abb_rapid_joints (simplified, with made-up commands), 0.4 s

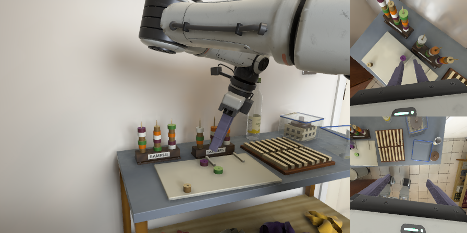R joints 126 31 -99 96 -59 97 -116, 422 -127 299, 0 0 -100, 0 -100 0, 128. L joints 98 41 -108 100 76 -86 118, 515 265 71, 18 29 -94, 84 -54 0, 34. Torso joints 285. Base. Camera -153 477 343, 96 -13 -26, -14 -99 -1
T_ROB_R: MoveAbsJ [125.8,31.3,-99.3,95.7,-58.9,96.7,-116.3], v10, fine, tool0;
T_ROB_R: g_MoveTo 128.0;
T_ROB_L: MoveAbsJ [98.0,40.7,-107.8,100.0,76.0,-85.6,117.9], v10, fine, tool0;
T_ROB_L: g_MoveTo 34.4;
Set_torso [285.2];
Set_base [0.0,0.0,0.0];

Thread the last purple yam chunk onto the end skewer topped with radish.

T_ROB_L: MoveAbsJ [95.7,41.3,-107.3,95.2,77.4,-88.3,128.6], v100, fine, tool0;
